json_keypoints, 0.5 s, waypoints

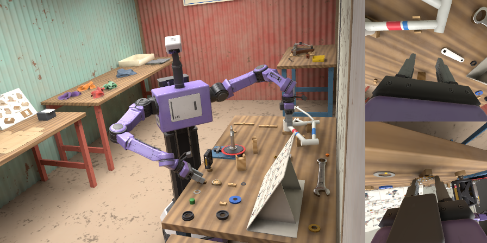R 574 -79 31, 11 76 -64, -99 14 0, 43. L 471 490 172, 0 0 -100, 91 -40 0, 53. Base. Camera 2061 -484 933, -91 21 -35, 27 95 -13
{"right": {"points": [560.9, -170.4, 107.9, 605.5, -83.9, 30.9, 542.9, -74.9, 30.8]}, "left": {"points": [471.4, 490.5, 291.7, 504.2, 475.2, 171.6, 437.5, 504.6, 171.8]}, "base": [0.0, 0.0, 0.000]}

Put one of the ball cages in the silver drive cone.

{"right": {"points": [565.1, -158.5, 132.2, 601.7, -69.9, 55.2, 548.7, -64.2, 55.1]}, "left": {"points": [471.4, 490.4, 291.8, 504.2, 475.2, 171.7, 437.5, 504.6, 171.9]}}
